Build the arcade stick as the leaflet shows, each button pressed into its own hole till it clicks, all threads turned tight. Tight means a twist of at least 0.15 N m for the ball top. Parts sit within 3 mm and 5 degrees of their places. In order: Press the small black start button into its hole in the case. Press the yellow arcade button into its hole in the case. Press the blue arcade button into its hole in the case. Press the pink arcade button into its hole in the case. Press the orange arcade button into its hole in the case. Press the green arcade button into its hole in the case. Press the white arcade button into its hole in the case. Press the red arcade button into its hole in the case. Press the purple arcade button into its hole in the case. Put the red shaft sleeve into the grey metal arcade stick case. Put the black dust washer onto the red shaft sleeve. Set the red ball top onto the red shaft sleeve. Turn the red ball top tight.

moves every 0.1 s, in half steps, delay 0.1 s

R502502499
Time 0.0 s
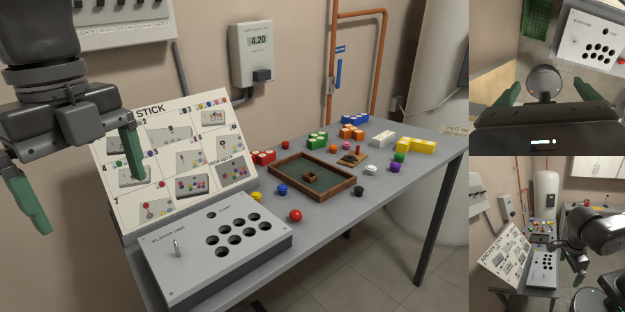C527 R454549319500600500561500579110e509460251

B501498499
B503491496
B505482492
R503502503 B507473487
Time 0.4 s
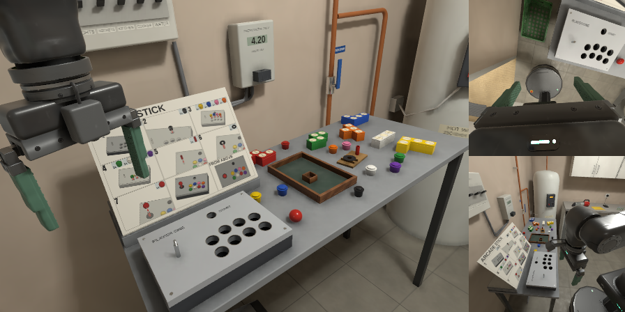C527 R455549322500600500562500579110e509460253

B510464483
B512457480
B513450477
B515445474
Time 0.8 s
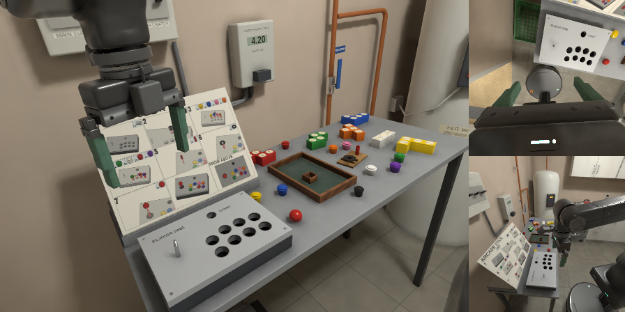C527 R467549342500600500566500575110e517460268

B516440472
B517436470
B517434469
B517434469
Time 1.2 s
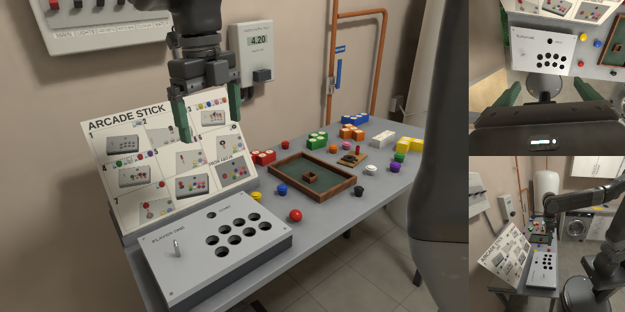C527 R489549374500600500572500569110e531460295

B517434469
B517435470
B517438471
B516442473
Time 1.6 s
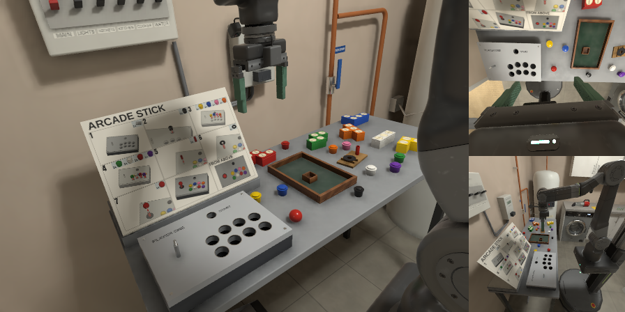C527 R515549405500600500578500562110e550460322

B514448476
B512454479
B511461481
B509469485
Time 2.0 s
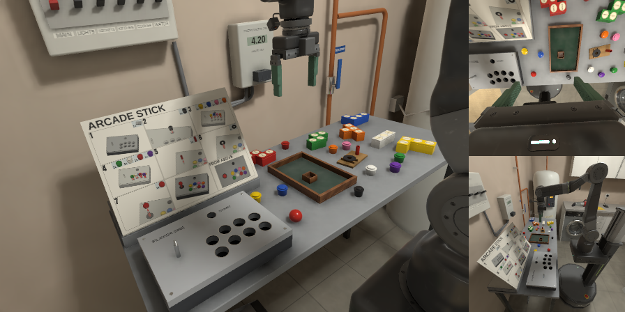C527 R537549427500600500583500556110e567460343

B506477489
B504486494
hold
hold
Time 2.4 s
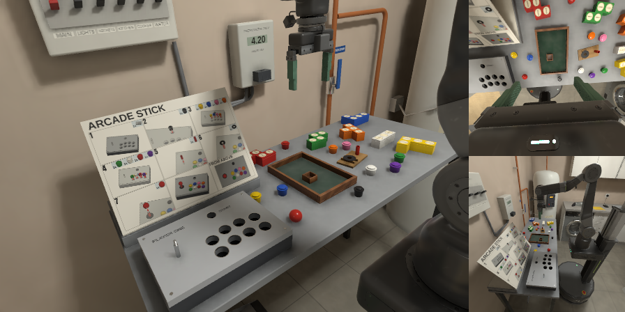C527 R547549436500600500584500554110e575460353

hold
hold
R504504498500500500460
R511520491500500500460
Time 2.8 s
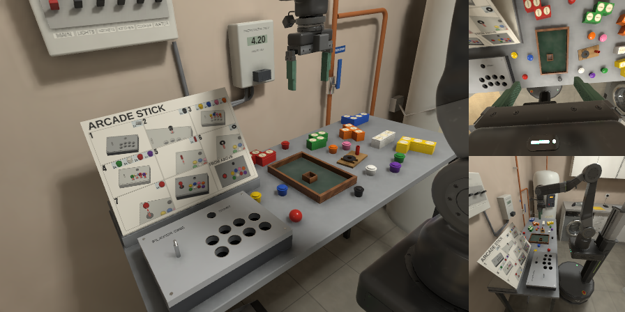C527 R546549435500600500584500554110e575460353

R522538485500500500460
R533558480500500500460
R540572475500500500461
R544582471
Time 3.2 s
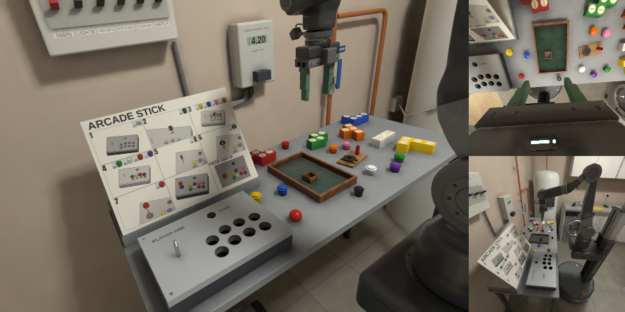C527 R551559432500600500584500554064e576460353

R548586470
R550590469
R552590468
R551590466
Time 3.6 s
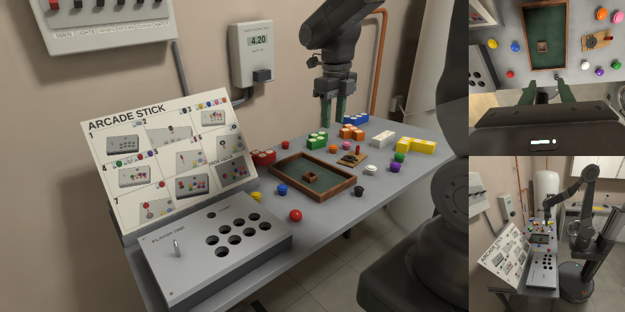C527 R562578426500600499584500554044e576461355

R549588467
R546586470
R545582473
R538574476
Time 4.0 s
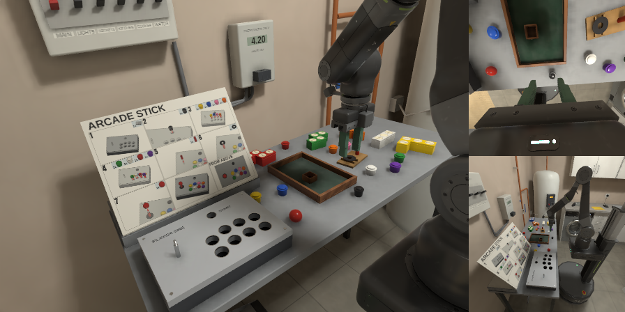C527 R572596419500600499584500554044e575463364

R530566479
R522558485
R513550490
R507538495
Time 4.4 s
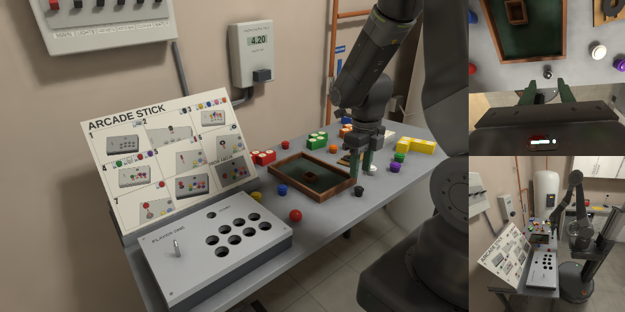C527 R578610415500600499584500554044e574468376

R503528497
R501516497
hold
hold
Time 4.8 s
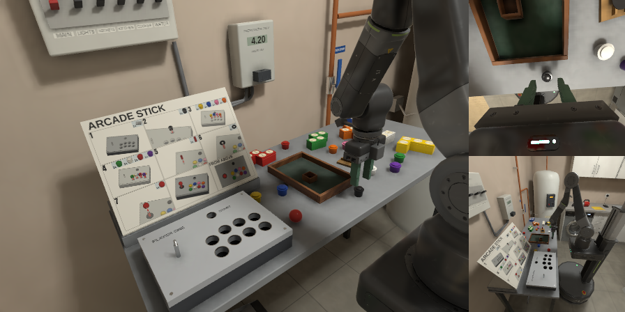C527 R579615415500600500584500554044e572471382

hold
hold
R499502498
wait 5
R500514500
R503526501
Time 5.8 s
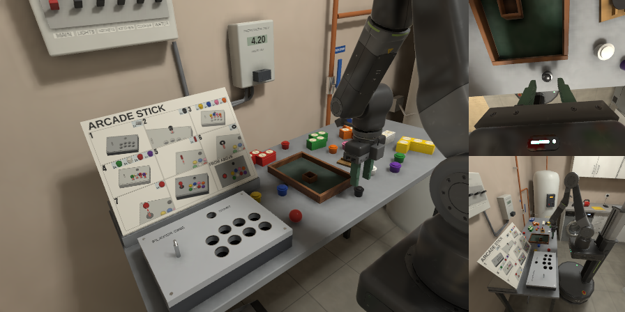C527 R579615415500600500584500554044e572471382

R503528501
R500524500
R499518498
R499514498
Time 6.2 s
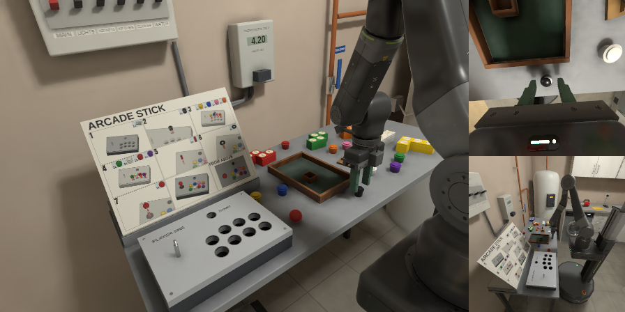C527 R579620416500600499584500554044e571475388

hold
R499506498
hold
hold
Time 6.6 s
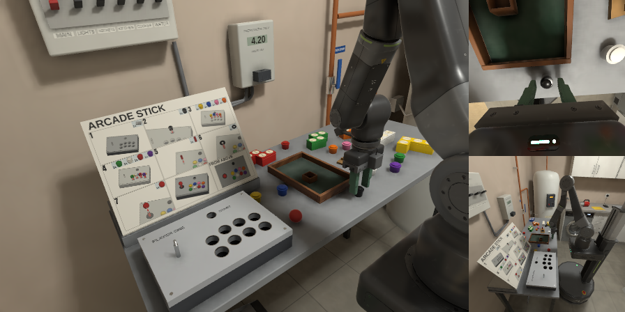C527 R579622415500600500584500554044e570476389

R501500497
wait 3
R499502498500500500460
R499502498500500500460
R500502500501500502460
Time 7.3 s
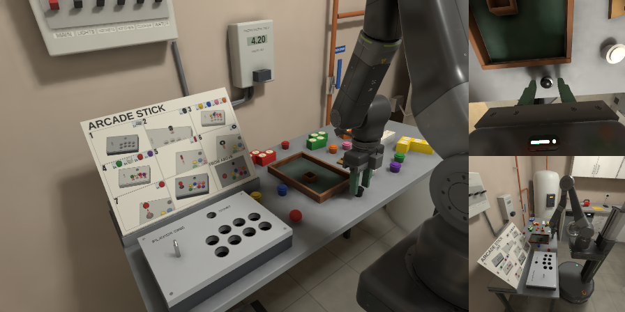C527 R579622415500600500584500554044e570476389

hold
R501500497502500499460
R499500498502500499490
R499490498500500500490
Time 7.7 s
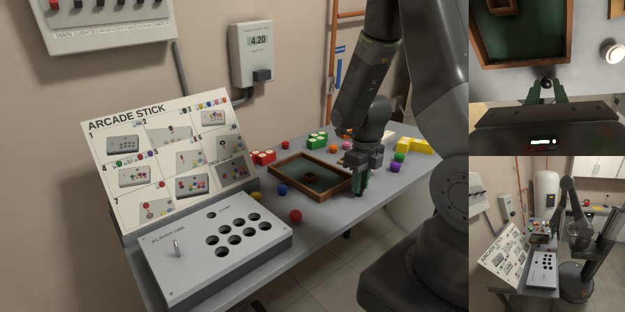C527 R579622415500600500584500554026e570476389

R501470497500500500490
R494448496500500500500
R479430491
R455432486
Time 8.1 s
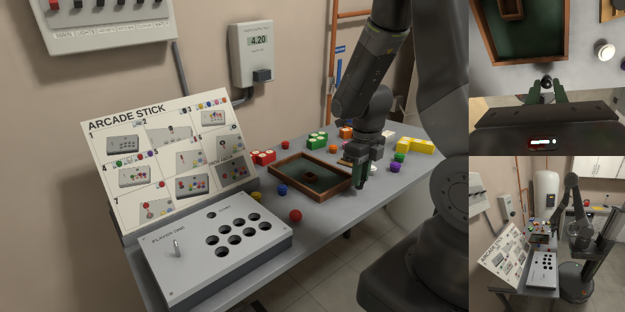C527 R579616415500600500584500554026e572472382

R429446479
R410466476
R403482473
R398492472
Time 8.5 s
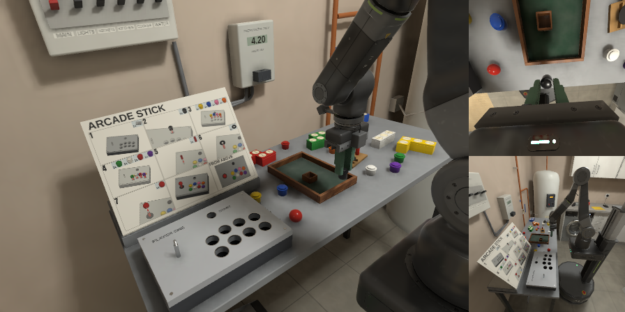C527 R562603411500600501584499554026e569465366

R398498472
R398500472
R398500472
R398500472
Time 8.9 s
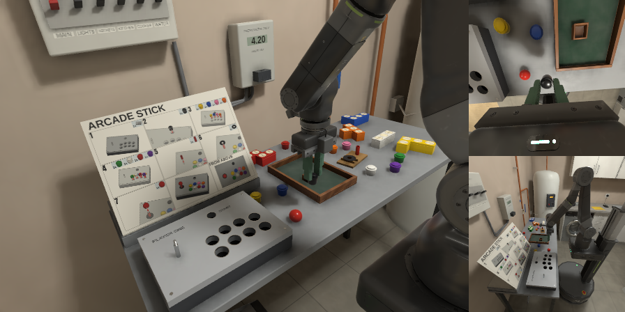C527 R540602405500600501584499554026e561465360

R398502472
R398502472
R398500472
R398500472
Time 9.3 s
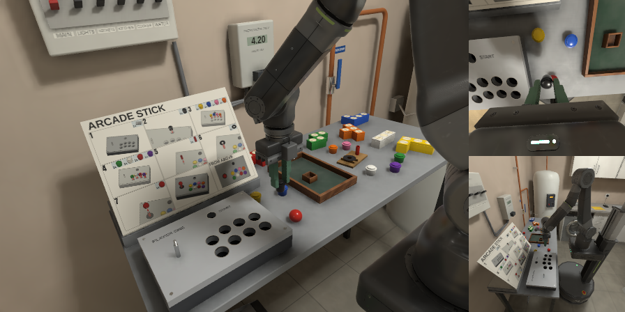C527 R518601399500600500584499554026e551467357

R399500474
R401500473
R405502474
R415502476
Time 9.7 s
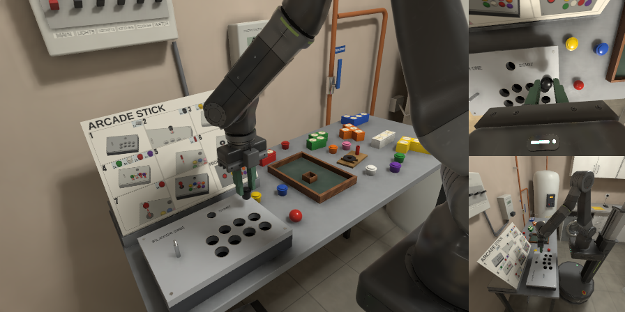C527 R496601393500600500584500554026e541471354

R424504479
R437506483
R449510486
R463514489
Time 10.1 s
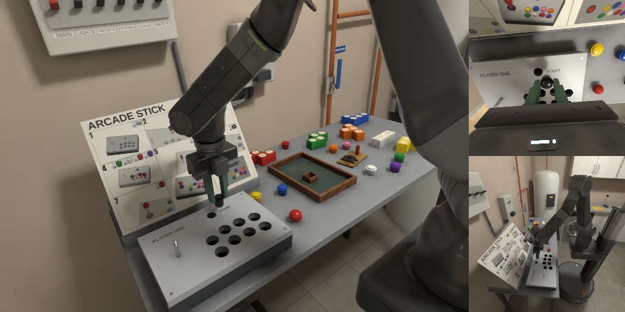C527 R481601389500600500584500554026e532475352

R480520493
R492516497
hold
hold
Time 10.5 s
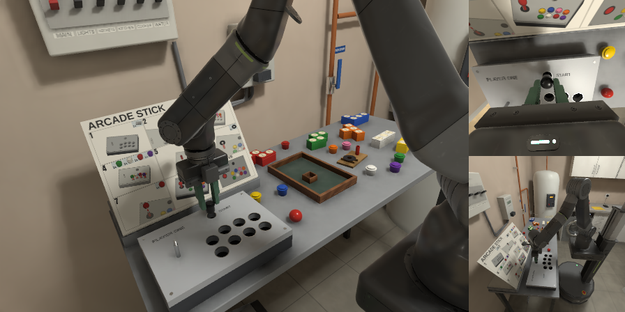C527 R475605387500600500584500554026e527478352

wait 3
R504500500
hold
R504502500
hold
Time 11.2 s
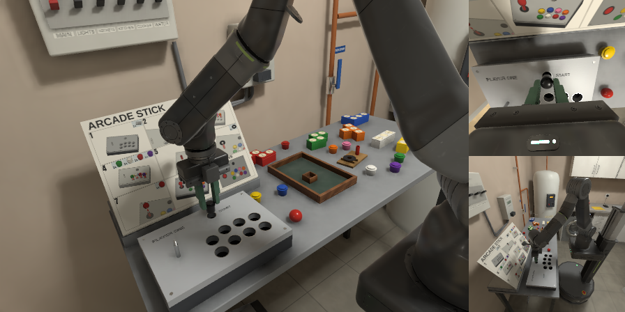C527 R476605387500600500584500554026e527478352

hold
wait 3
R502508499
R502516499
R503522501
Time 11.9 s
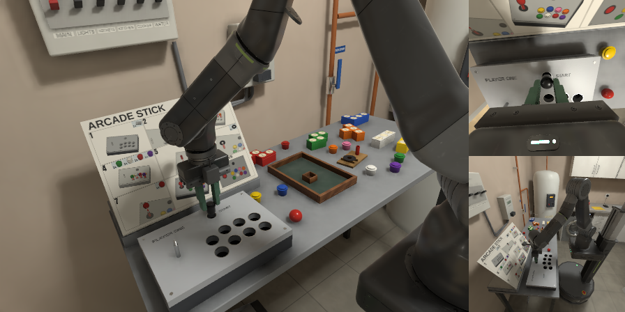C527 R476605387500600500584500554026e527478352

R503522501
R502522499
R504524498
R502522499
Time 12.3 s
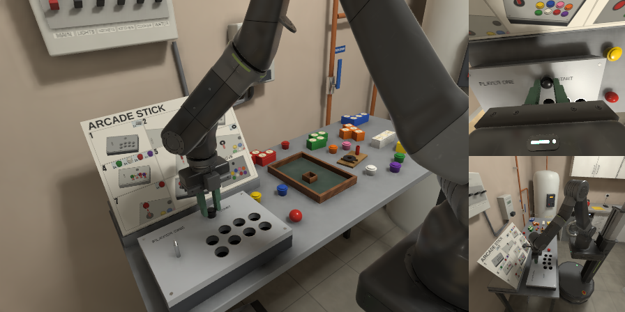C527 R476611388500600500584500554026e524481353

R502518499
R502514499
R504512498
R504504498
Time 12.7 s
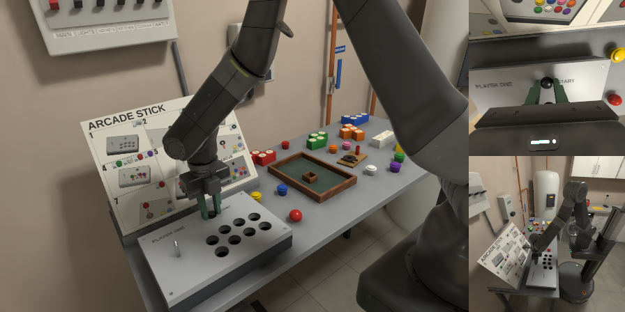C527 R475613388499600500584500554026e522482354

R504496498
R504494498
hold
hold
R504500498
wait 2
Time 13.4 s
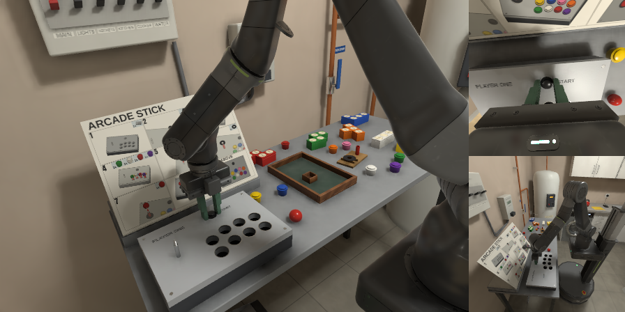C527 R475613388500600500584500554026e522482354

hold
R502500499
hold
hold
hold
R502500499500500500517
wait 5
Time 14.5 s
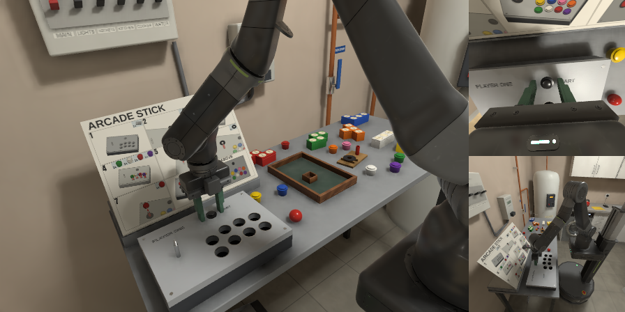C527 R475613388500600500584500554043e522482354

R504496500
R509476505
R516460513
R534466531
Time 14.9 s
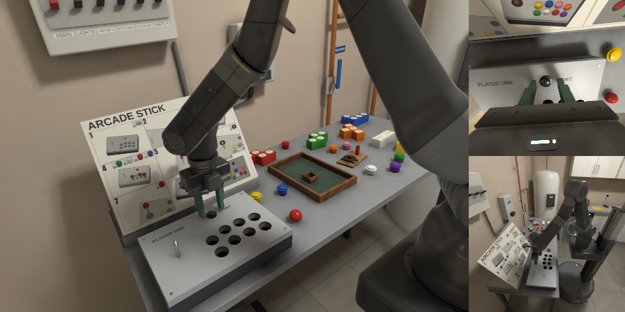C527 R476609388500600500584500554043e524481354

R555482551
R565496564
R568504567
R568508567
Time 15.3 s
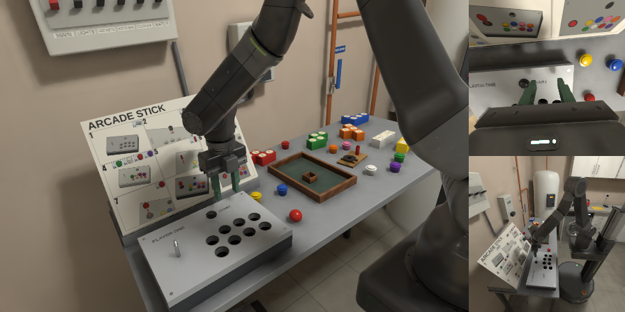C527 R488606400500600500584500554043e531477358

R567510564
R559514554
R549518545
R536524535
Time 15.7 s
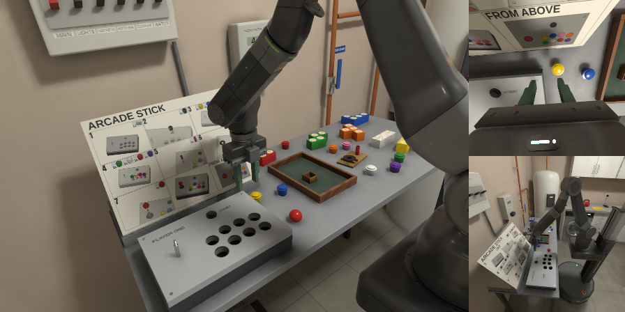C527 R501608413499600500584501554043e536477367

R525530524
R513530512
R505524502
R502514499
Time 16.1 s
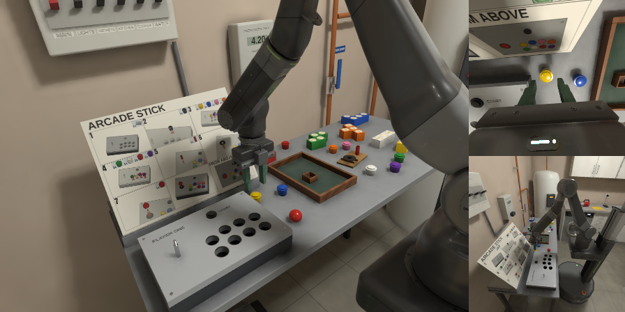C527 R505614418500600500584500554043e535480373

hold
hold
R501502497
R501512497
R501524497
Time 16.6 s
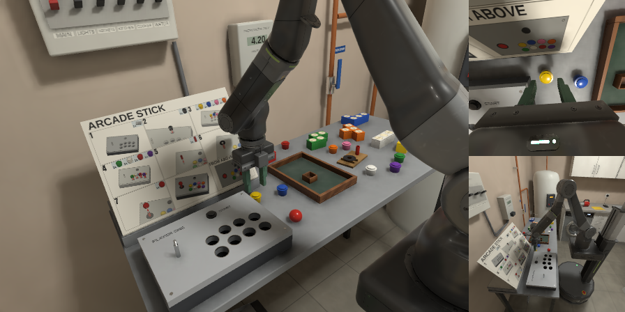C527 R505615418500600500584500554043e534481373

R500528500
R500524500
R502518499
R502512499
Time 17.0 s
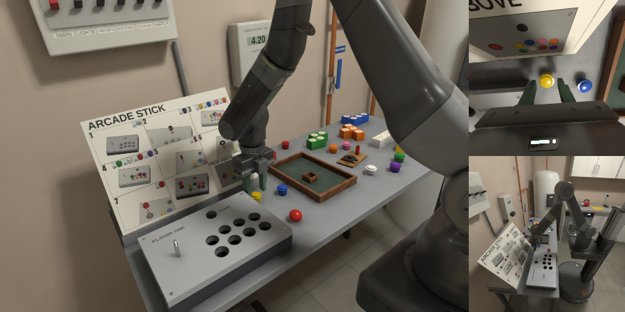C527 R505620418500600500584500554043e532484375

R502508499
hold
hold
hold
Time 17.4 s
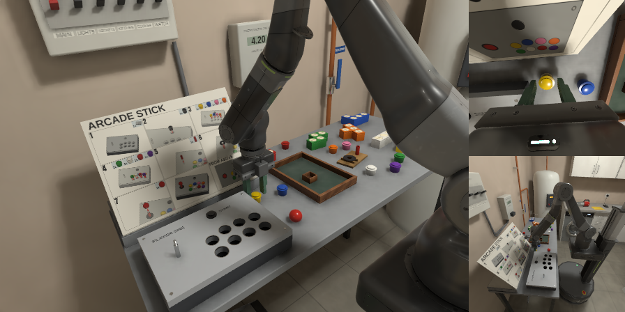C527 R505622418500600500584500554043e531485376

R502500499500500500460
R502502499500500500460
R502502499500500500460
hold
R501500497500500500468
hold
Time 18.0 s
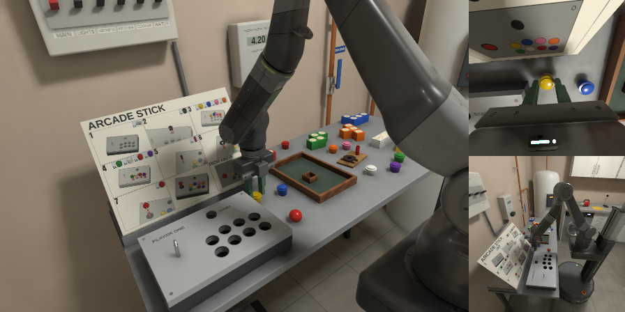C527 R505622418500600500584500554032e531485376

R502490499
R502468499
R498446494
R494430485
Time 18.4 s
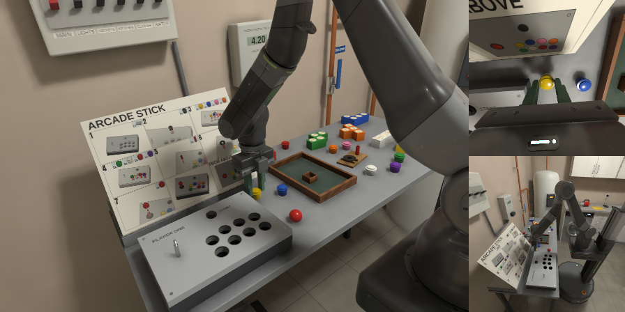C527 R505619418500600500584500554032e532483375

R485428467
R472440442
R462462423
R456482412
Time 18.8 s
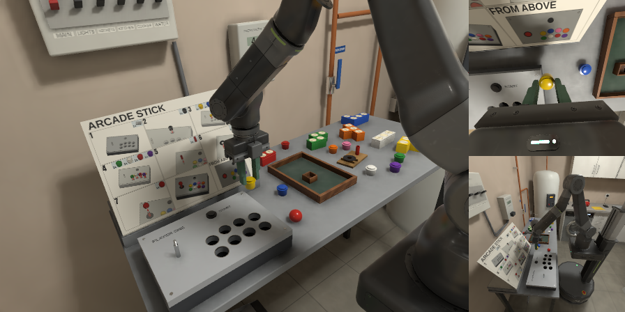C527 R500603408500600501584500554032e539475364

R452492409
R452496409
R455498410
R456498414
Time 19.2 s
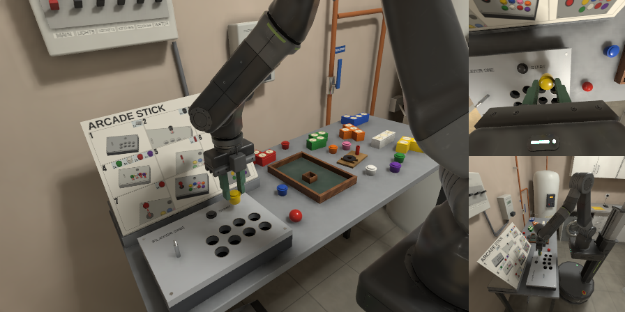C527 R490601389500600501584499554032e537472353

R459498421
R463500431
R470504443
R477510453
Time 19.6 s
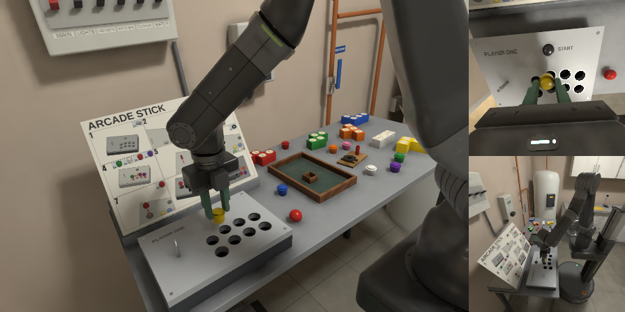C527 R481601372500600500584499554032e534472344

R484514466
R492520481
R499518492
hold
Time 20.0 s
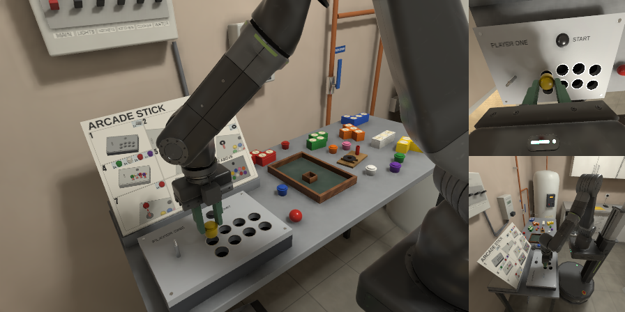C527 R478604366500600500584500554032e531474341

hold
hold
R503510501
R503520501
R502522499
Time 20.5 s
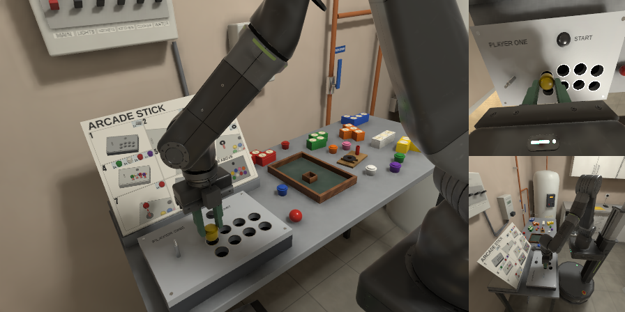C527 R478606366500600500584500554032e529475341

R502522499
R503522501
R503522501
R502522499
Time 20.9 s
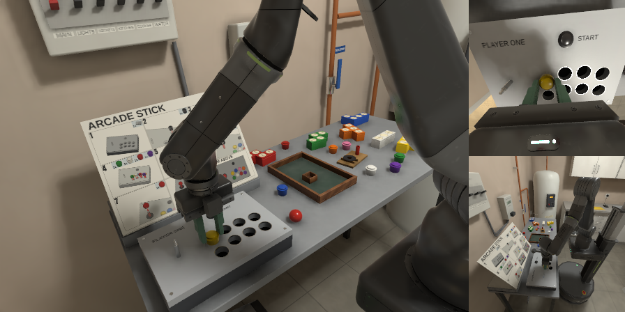C527 R478611366500600500584500554032e526477341

R502520499
R502514499
R502512499
R502504499
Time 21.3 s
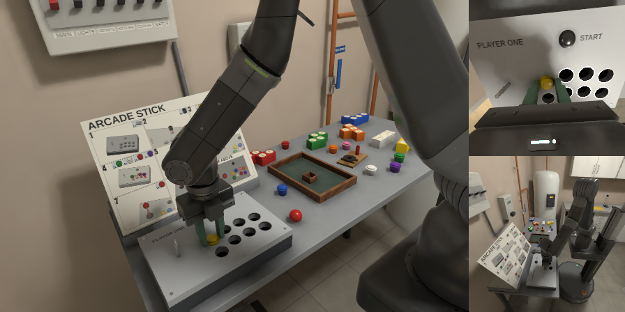C527 R478613366500600500584500554032e524478342

R502496499
R502494499
hold
hold
R502500499
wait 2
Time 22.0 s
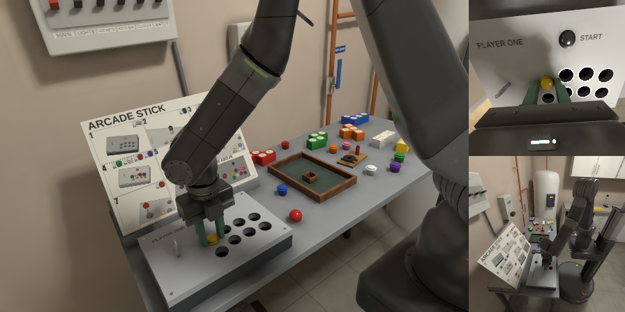C527 R478613366500600500584500554032e524478341

hold
hold
hold
hold
hold
R502500499500500500511
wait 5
R503498503
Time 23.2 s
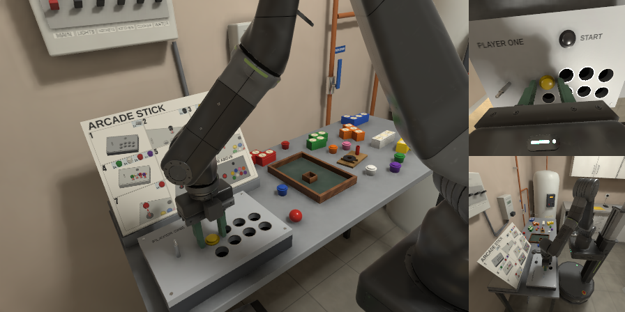C527 R477613366500600500584500554043e524478341

R507478506
R515462516500502500500
R532466537501506502500
R549480558500512500500
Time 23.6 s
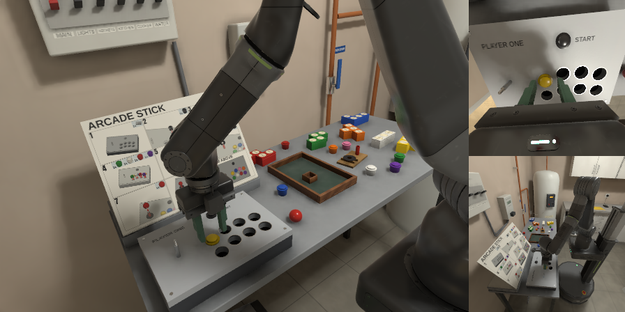C527 R479608367500600500584500554043e528476342

R559492571500516500500
R563500576500520500500
R566504577500520500500
R566506577500520500500
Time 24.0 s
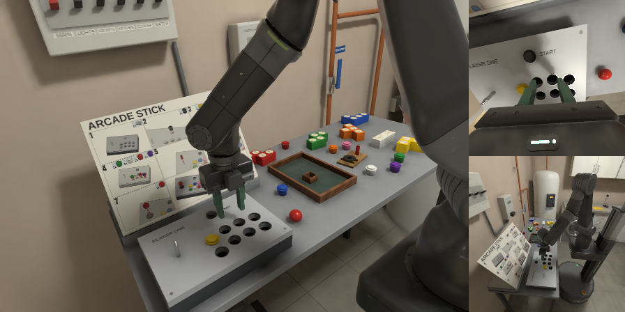C527 R490605382500600500590500544043e535473349

R566506577500520500500
R566506577502522499500
R565506575502522499500
R565506575502520499500
